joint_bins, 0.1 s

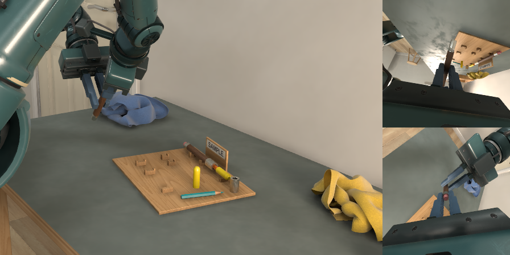R joints 142 3 -134 105 23 22 39, 383 133 953, 1 70 -71, 45 63 63, 13. L joints 98 74 -92 118 -51 64 126, 381 180 915, -1 -70 -71, 100 -1 0, 13. Torso joints 256. Base. Camera 3 -805 1226, 49 81 -33, 86 -51 3

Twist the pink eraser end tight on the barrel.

133 123 122 128 146 132 159 19 128 128 128 128 128 128 128 1 128 128 128 128
